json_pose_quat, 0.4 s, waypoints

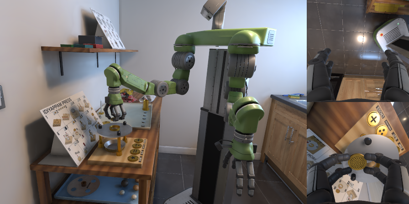R 565 -179 1014, -1 0 -100, -19 98 0, 29, tips 19 -24 130, 18 21 130, -18 21 130, -18 -23 131. L 358 410 950, 0 0 -100, -61 -79 0, 126, tips 18 74 147, 18 -74 146, -18 -74 147, -18 74 147. Base. Camera 949 711 1378, -56 -79 -26, -82 57 4
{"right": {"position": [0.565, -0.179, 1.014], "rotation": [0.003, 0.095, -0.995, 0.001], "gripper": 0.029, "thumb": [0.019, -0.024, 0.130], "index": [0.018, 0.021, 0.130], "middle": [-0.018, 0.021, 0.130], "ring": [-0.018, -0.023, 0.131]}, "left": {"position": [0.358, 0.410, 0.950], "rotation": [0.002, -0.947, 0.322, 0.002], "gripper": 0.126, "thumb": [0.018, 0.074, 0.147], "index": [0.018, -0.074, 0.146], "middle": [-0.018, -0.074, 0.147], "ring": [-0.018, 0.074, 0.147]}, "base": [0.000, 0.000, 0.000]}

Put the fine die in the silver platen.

{"right": {"position": [0.586, -0.134, 1.013], "rotation": [-0.001, 0.131, -0.991, 0.002], "gripper": 0.014, "thumb": [0.019, -0.020, 0.128], "index": [0.018, 0.012, 0.126], "middle": [-0.018, 0.012, 0.127], "ring": [-0.018, -0.010, 0.125]}, "left": {"position": [0.358, 0.411, 0.949], "thumb": [0.018, 0.074, 0.146], "index": [0.018, -0.075, 0.146]}}
